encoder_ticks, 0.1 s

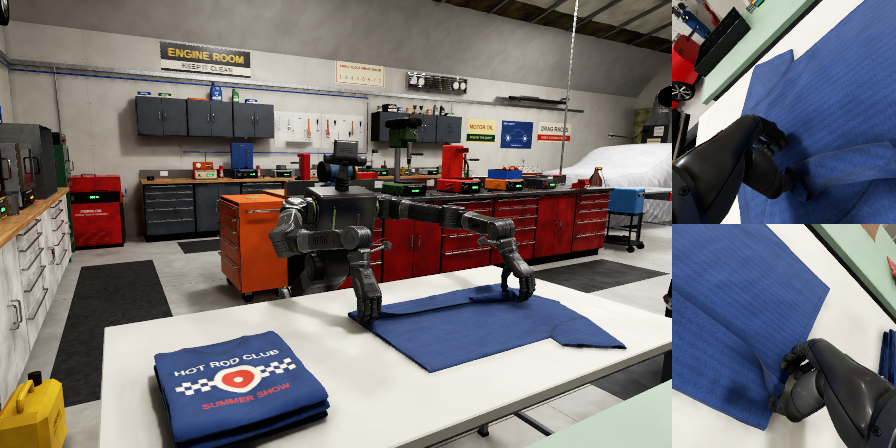R joints 87 29 -65 60 -117 84 -154, 661 -236 833, -32 0 -95, 95 1 -32, 44, tips 15 17 124, 21 76 125, 4 76 125, -13 72 122, -28 77 110. L joints 96 26 -84 40 77 -62 17, 741 280 835, -12 0 -99, -99 -1 12, 42, tips 15 -17 124, 21 -75 125, 4 -74 125, -13 -72 122, -29 -75 110. Torso joints 185. Base. Camera 1659 -842 1287, -88 45 -16, 45 89 1
3041,2379,1311,2726,717,3008,291,44,15,17,124,21,76,125,4,76,125,-13,72,122,-28,77,110,3142,2343,1087,2504,2923,1347,2236,42,15,-17,124,21,-75,125,4,-74,125,-13,-72,122,-29,-75,110,185,0,0,2048

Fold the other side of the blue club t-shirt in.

3032,2397,1312,2765,697,2976,312,45,15,17,124,21,77,125,4,77,125,-13,77,122,-27,79,109,3154,2355,1048,2528,2937,1385,2257,45,15,-17,124,21,-77,125,4,-77,125,-12,-76,121,-27,-79,109,183,0,0,2048
